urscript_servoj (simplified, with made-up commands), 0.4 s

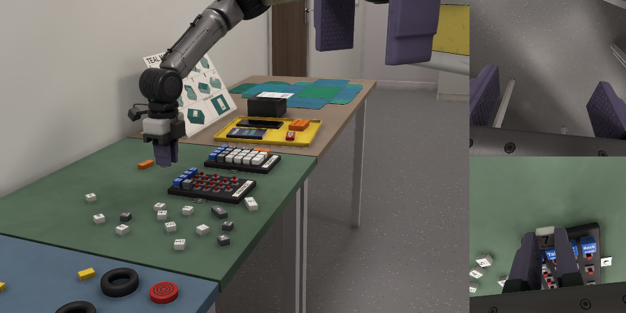R joints 80 74 -115 96 82 -56 -105, 426 -498 829, 1 0 -100, -76 -65 0, 17. L joints 102 51 -85 125 105 -97 76, 402 199 1155, 0 0 -100, 0 -100 0, 94. Torso joints 363. Camera 677 563 1207, -35 -88 -33, -92 38 -4
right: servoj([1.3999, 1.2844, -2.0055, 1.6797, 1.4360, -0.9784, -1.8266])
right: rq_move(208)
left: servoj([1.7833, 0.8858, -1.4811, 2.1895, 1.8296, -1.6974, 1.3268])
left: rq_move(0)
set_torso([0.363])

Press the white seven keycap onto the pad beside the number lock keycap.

right: servoj([1.4155, 1.2787, -2.0751, 1.9213, 1.2667, -0.9765, -1.5899])
right: rq_move(227)
left: servoj([1.7819, 0.8855, -1.4819, 2.1899, 1.8277, -1.6964, 1.3270])
set_torso([0.364])
